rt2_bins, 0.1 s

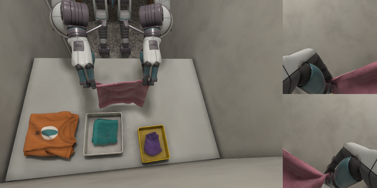R 735 -126 283, 46 6 -89, 89 -4 46, 0, tips 21 53 153, 30 68 155, 7 58 153. L 741 91 287, 47 -8 -88, -88 -4 -46, 0, tips 17 -47 154, 27 -63 155, 6 -65 156. Base. Camera 1035 -42 822, -40 18 -90, 14 98 13

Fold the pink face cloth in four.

0 130 128 127 128 128 128 254 128 128 128 128 128 128 128 128 128 129 128 126 128 128 128 255 128 128 128 128 128 128 128 128 128 128 128 128
